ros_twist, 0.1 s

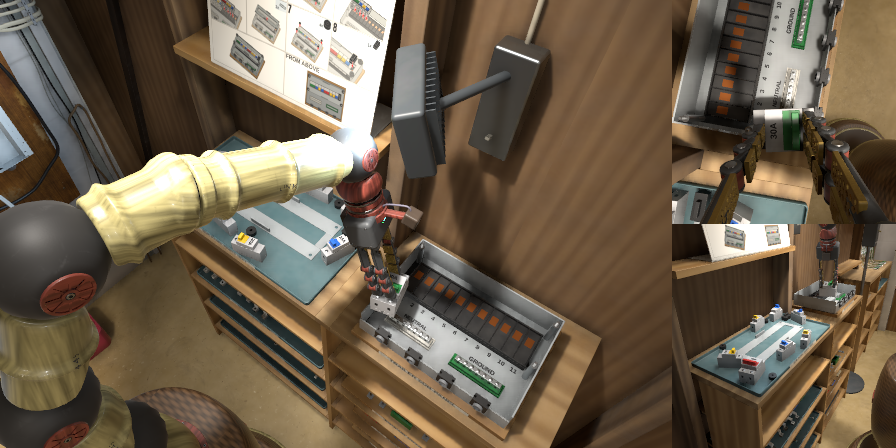R 501 -203 160, -1 -32 -95, -99 -14 5, 43. Base. Camera 65 -386 919, 51 35 -79, 55 -84 -1

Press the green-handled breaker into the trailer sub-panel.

twist: {linear: {x: 0.157, y: -0.114, z: -0.104}, angular: {x: 0.03, y: -0.16, z: -0.46}}
gripper: {position: 0.033}
cmd_vel: {linear: {x: 0.000, y: 0.000}, angular: {z: 0.00}}
